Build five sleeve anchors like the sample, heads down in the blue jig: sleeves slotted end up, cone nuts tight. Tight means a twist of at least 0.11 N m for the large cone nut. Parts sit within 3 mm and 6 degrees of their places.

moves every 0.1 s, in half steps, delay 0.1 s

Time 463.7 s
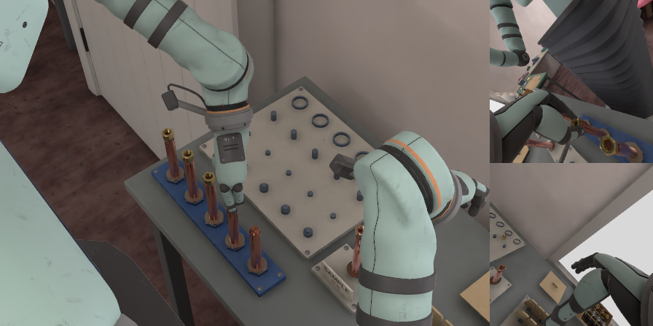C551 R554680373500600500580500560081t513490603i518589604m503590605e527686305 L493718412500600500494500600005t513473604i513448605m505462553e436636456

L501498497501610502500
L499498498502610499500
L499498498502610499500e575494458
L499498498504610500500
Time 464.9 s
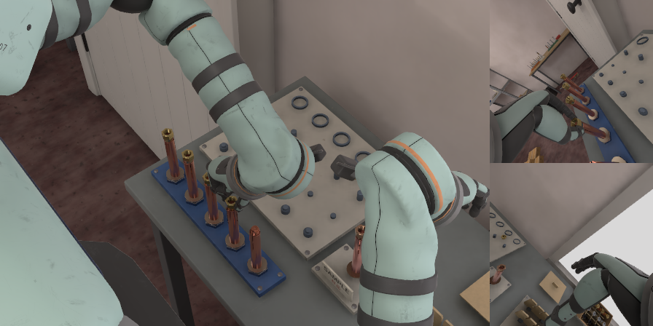C551 R554680372500600500580500560081t513490603i518589604m503590605e527686305 L493719412499600500567500425005t513473604i513448605m505462553e466639439

L497498499502502499500
hold
Lt500492498i501508498
L499498498500498500500t500497499i500503499
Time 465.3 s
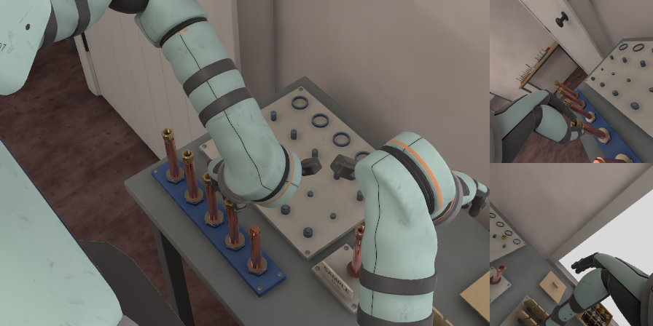C551 R554680373500600500580500560081t513490603i518589604m503590605e527686305 L493719412500600500560500420005t513473604i513448605m505462553e466639439

L497498499500494500500t500501500i500499500
L498498501500486500500t500502500i500499500
L500498500500474500500t500502500i500498500
L499498498499452498500t500502500i500498500
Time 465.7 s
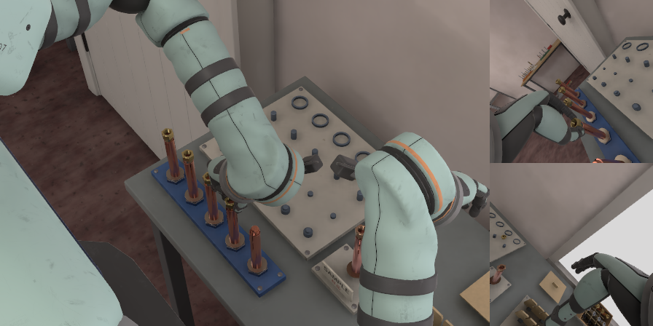C551 R554680372500600500580500560081t513490603i518589604m503590605e527686305 L493719412500600500564500423007t513474604i513446605m505462553e466639439

L497496499499430498500t500505500i500495500m500500501
L497496499500414500500t500505500m500501505
L499498498500404500500m500500506
L499498498500400500500m500500505
